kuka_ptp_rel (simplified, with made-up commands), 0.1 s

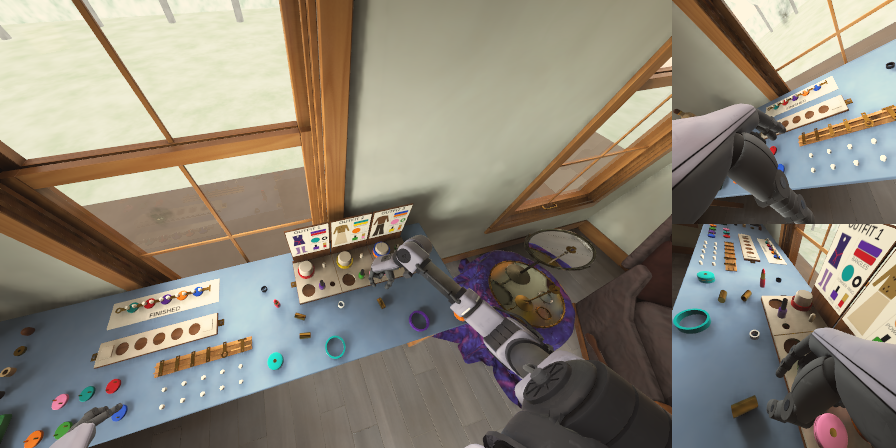R joints -5 34 96 61 -74 -25, 375 -365 87, -31 18 -93, 83 53 -18, 18, tips 16 22 124, 22 67 125, 5 44 74, -11 39 66, -27 37 59. L joints -13 43 124 28 -68 24, 430 400 239, 0 0 -100, -100 0 0, 96, tips 15 12 123, 26 -105 124, 5 -106 125, -16 -106 122, -40 -102 103. Torso joints 584. Base. Camera 219 -43 908, 47 -35 -81, -59 -81 0

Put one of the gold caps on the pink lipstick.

R: PTP_REL {A1 1.52, A2 -0.67, A3 -2.31, A4 1.27, A5 -2.97, A6 -3.79}
R: GRIP(16.7)
R: SET_thumb({thumb_x -0.5, thumb_y -2.0, thumb_z 0.6})
R: SET_index({index_x 0.1, index_y 3.8, index_z 0.8})
